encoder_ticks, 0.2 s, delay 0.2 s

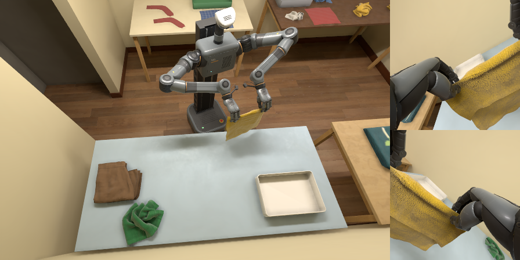R joints 78 76 -76 135 32 -73 92, 579 -116 307, 38 0 -92, 92 -2 38, 3, tips 16 40 122, 25 59 124, 6 61 124, -13 55 121. L joints 111 72 -108 132 37 -64 105, 585 81 310, 37 -1 -93, -93 0 -37, 2, tips 19 -40 122, 25 -59 124, 6 -59 123, -13 -55 121. Torso joints 647. Base. Camera 1063 -585 1329, -43 17 -88, 38 93 0
2939,2917,1186,3585,2415,1220,3089,3,16,40,122,25,59,124,6,61,124,-13,55,121,3312,2864,818,3552,2472,1323,3244,2,19,-40,122,25,-59,124,6,-59,123,-13,-55,121,647,0,0,2048

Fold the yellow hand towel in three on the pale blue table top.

2977,2796,1151,3626,2422,957,3243,0,19,49,119,24,51,121,6,57,123,-14,56,121,3265,2969,795,3562,2386,1514,3137,0,19,-48,118,24,-52,122,6,-57,122,-14,-56,121,647,0,0,2048
